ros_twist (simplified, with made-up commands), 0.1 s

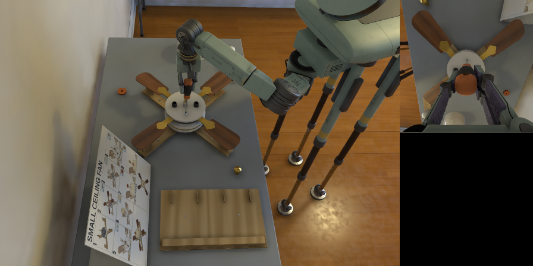R 690 -78 1052, 0 0 -100, 97 -26 0, 31. Base. Camera 1072 824 2042, -27 -54 -79, -92 39 5

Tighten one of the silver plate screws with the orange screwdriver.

twist: {linear: {x: 0.006, y: 0.001, z: -0.011}, angular: {x: 0.00, y: -0.03, z: -1.06}}
gripper: {position: 0.025}
cmd_vel: {linear: {x: 0.000, y: 0.000}, angular: {z: 0.00}}
